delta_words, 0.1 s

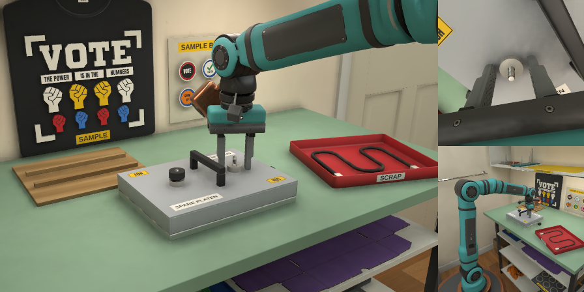R 39 372 928, 0 100 0, -99 0 -14, 44. Camera 432, 1 34 94, 100 -2 0

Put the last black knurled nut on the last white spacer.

R right 1 up 17 away 2 tipaway 0
